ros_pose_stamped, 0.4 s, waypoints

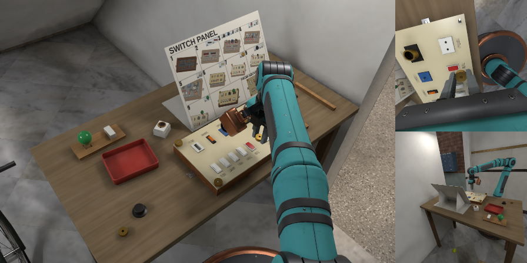R 270 -294 947, 1 1 -100, -98 20 -1, 24. Base. Camera -13 387 1710, 42 -55 -72, -78 -62 2
pose: {position: {x: 0.2695, y: -0.2937, z: 0.9474}, orientation: {x: -0.631, y: 0.776, z: -0.001, w: 0.006}}
gripper: {position: 0.0239}
base: {forward: 0.0000, left: 0.0000, turn_left: 0.000}

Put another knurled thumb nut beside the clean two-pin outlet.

pose: {position: {x: 0.2280, y: -0.3924, z: 0.9306}, orientation: {x: -0.750, y: 0.661, z: 0.001, w: 0.000}}
gripper: {position: 0.0148}
base: {forward: 0.0001, left: -0.0006, turn_left: 0.001}
